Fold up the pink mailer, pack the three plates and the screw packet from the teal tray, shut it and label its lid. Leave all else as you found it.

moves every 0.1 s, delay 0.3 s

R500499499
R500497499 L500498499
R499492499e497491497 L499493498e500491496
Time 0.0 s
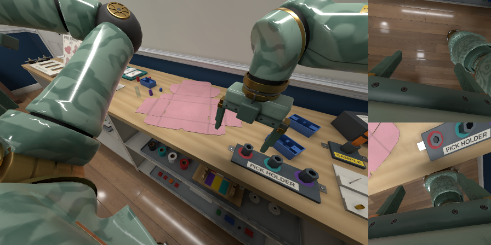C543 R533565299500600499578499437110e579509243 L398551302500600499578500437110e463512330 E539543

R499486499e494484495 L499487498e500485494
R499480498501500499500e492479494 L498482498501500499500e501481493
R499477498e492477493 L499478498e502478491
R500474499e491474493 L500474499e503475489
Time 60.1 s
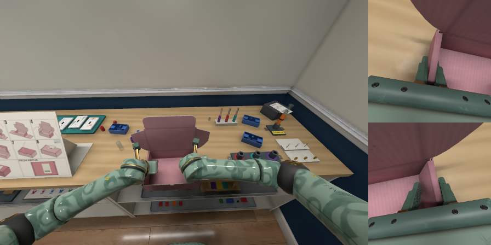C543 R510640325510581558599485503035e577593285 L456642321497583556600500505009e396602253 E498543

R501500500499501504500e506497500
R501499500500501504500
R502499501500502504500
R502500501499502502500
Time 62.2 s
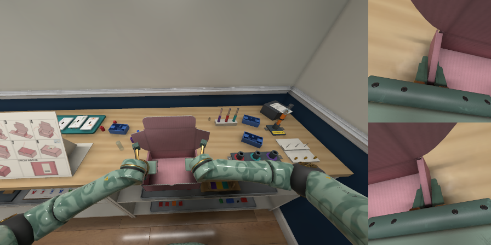C543 R511642325497582556600501504009e585592283 L456642321497583556600500505009e396602253 E498543

R488500520 L487500519e493491507
R489501518 L488500517
R493501511 L492500510
hold
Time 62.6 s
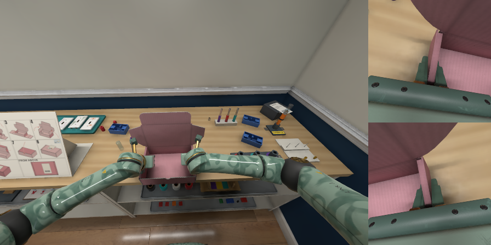C543 R506642332497582557600500504009e579590287 L450642329497582557600500504009e393599256 E498543

R501500501
hold
R501501501500502499517 L500500500501500500517
hold
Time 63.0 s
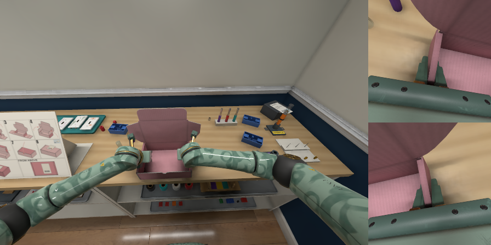C543 R503641337497582557600500504009e575589288 L447642333497582557600500504009e392596257 E498543

R501501500 L500501499
R500501500501501500500
R500498499 L500498499500500499500
R502483495497500504500 L500483496497500496500
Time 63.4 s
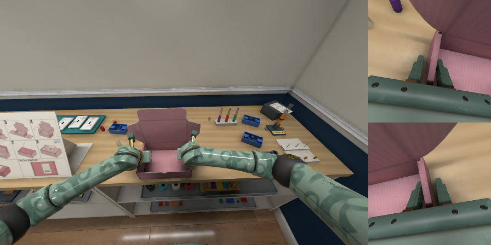C543 R503641337498582557600500504026e574589289 L447641333497582557600500504026e392596258 E498543

R503466492492499507500e517484506 L499465493493500492500
R503458490491498509500e519479508 L499457491491500491500
R502460490491498508500 L499457492491500492500
R501474493494499505500 L502461491490497495500
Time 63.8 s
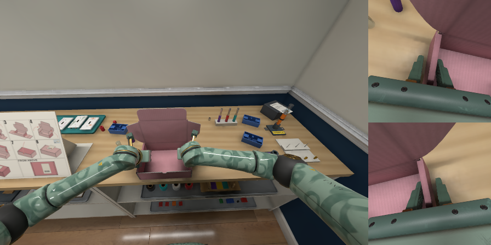C543 R503640336498583556600501503026e576589289 L447640332498583556600499504026e391595257 E498543

L507467489488494499500
R500498499 L513476484484492502500
L516485481483491503500
L510492487489494502500
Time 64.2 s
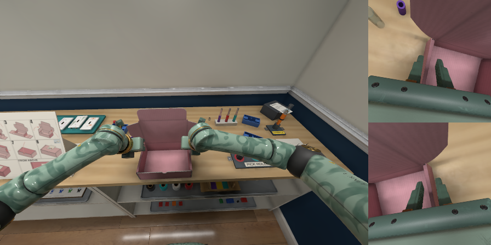C543 R504623333486588545599513504026e583581291 L447621329508590544599487508026e386587262 E498543

L503497495496498501500
hold
hold
Le499495502
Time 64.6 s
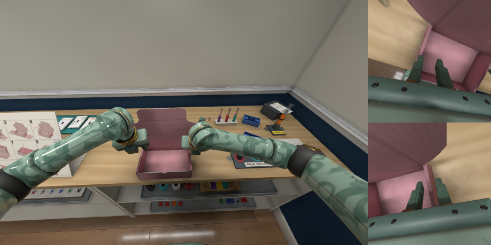C543 R504623332486588545599514504026e582581291 L452613322502597526598493521026e391580273 E498543

Le494485505
Le490475507
Le490470507
Le492469507
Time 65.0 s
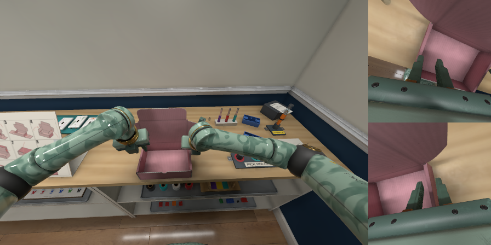C543 R504623332486588545599514504026e583581291 L452614322501597525598493521026e391579274 E498543

Le494470507
Le495469507
Le497468507
Le500469507
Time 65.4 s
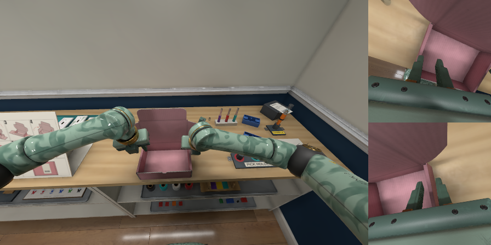C543 R504623333486588545599514504026e583581291 L452614322501597525598493521026e387567277 E498543

hold
hold
hold
R500499500 L500499500
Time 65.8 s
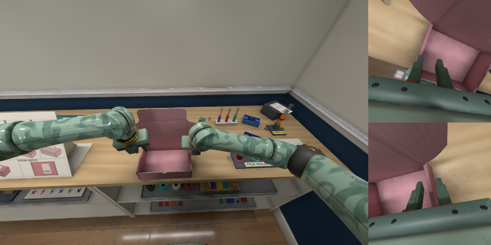C543 R504623332486588545599514504026e583581291 L452614322501597525598493521026e385553280 E498543

R500494500e499503495 L500494499e501492500
R500488499e496503489 L500487499e501486498
R500485498e495502486 L500485499e502486497
R500489499e494505487 L500489499e502490498
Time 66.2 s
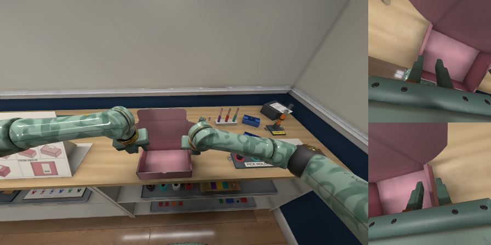C543 R504623333486588545599514504026e583581291 L452613322502597525598493521026e385552280 E498543

R500497500e495509490 L500497500e501497499
Re497508494
hold
hold
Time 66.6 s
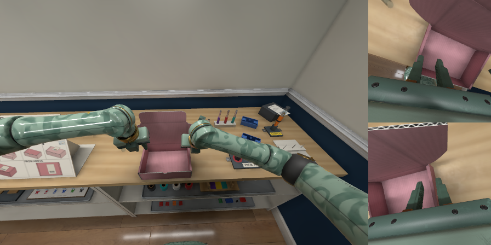C543 R504623334486588545599514504026e580588289 L452613324502597525598493521026e386552282 E498543

R500499499
hold
B499502497
B496506492
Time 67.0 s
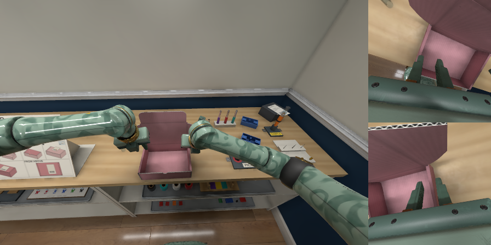C543 R504623334486588545599514504026e579590287 L452614324502597525598493521026e386552281 E498543

L500499499 B494509487
B492512482
B490516478
B488520473
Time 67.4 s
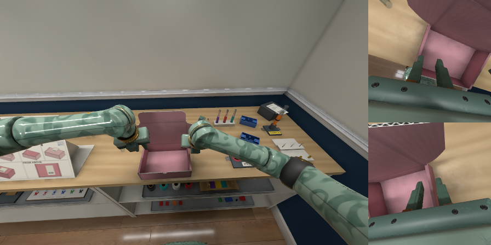C543 R504623334486588545599514504026e579590288 L452614324502597525598493521026e386552281 E498543

B487522468
B485525464
B483528461
B481531457
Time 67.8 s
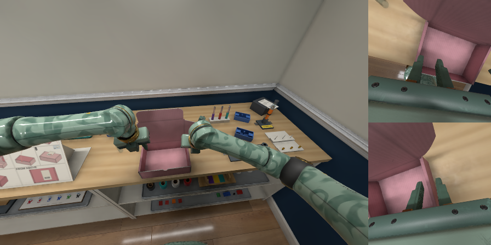C543 R504623334486588545599514504026e580590289 L452614324502597525598493521026e386552281 E498543

B480534453
B479536449
B478538447
B477539445
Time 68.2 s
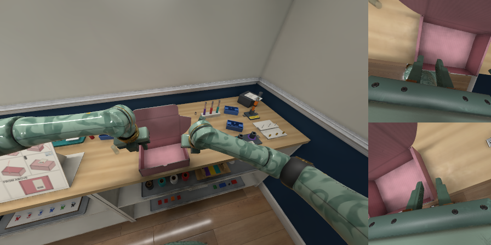C543 R504623334486588545599514504026e580590290 L452614324502597525598493521026e386552281 E498543

B476541442
B475543440
B475544440
B474545438
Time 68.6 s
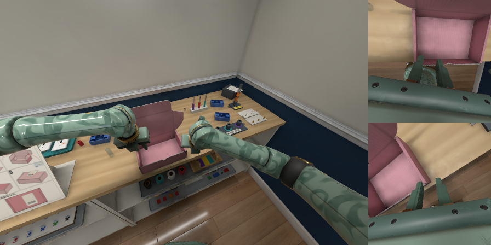C543 R504623334486588545599514504026e580590290 L452614324502597525598493521026e386552280 E498543

B474545437
B474546436
B474545437
B474545438
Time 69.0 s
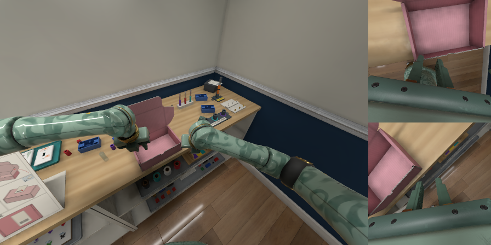C543 R504623334486588545599514504026e580590291 L452614324502597525598493521026e386552280 E498543

B474545438
B475544439
B476542441
B476541443
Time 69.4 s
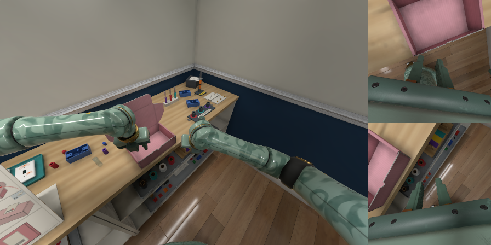C543 R504623334486588545599514504026e580590291 L452614324502597525598493521026e386552280 E498543

B477539446
B478537448
B479535450
B481532455
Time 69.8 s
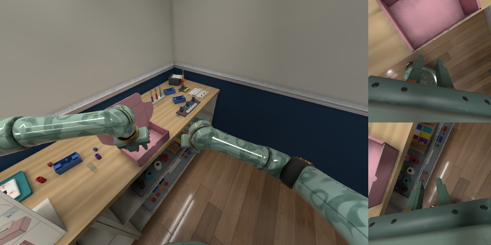C543 R504623334486588545599514504026e580590290 L452614324502597525598493521026e386552281 E498543

B482530458
B484527462
B485525465
B487522470
